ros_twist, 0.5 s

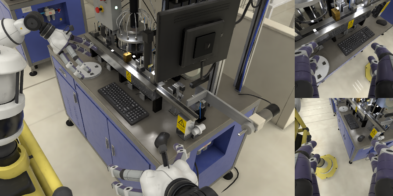R 425 -247 298, 21 78 -60, 96 -27 -1, 202, tips 29 -117 235, 29 116 235, -29 116 235, -29 -116 235. L 620 560 205, 55 -45 -70, -61 -79 3, 202, tips 29 117 235, 29 -117 235, -29 -117 234, -29 117 234. Camera 105 -643 1048, 46 59 -66, 79 -61 1

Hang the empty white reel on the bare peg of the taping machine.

right_twist: {linear: {x: 0.001, y: -0.067, z: 0.000}, angular: {x: 0.00, y: 0.00, z: 0.00}}
right_gripper: {position: 0.202}
right_thumb: {thumb_x: 0.000, thumb_y: 0.000, thumb_z: 0.000}
right_index: {index_x: 0.000, index_y: 0.000, index_z: 0.000}
right_middle: {middle_x: 0.000, middle_y: 0.000, middle_z: 0.000}
right_ring: {ring_x: 0.000, ring_y: 0.000, ring_z: 0.000}
left_twist: {linear: {x: 0.040, y: 0.183, z: -0.099}, angular: {x: 0.04, y: 0.11, z: 0.72}}
left_gripper: {position: 0.202}
left_thumb: {thumb_x: 0.000, thumb_y: 0.000, thumb_z: 0.000}
left_index: {index_x: 0.000, index_y: 0.000, index_z: 0.000}
left_middle: {middle_x: 0.000, middle_y: 0.000, middle_z: 0.000}
left_ring: {ring_x: 0.000, ring_y: 0.000, ring_z: 0.000}
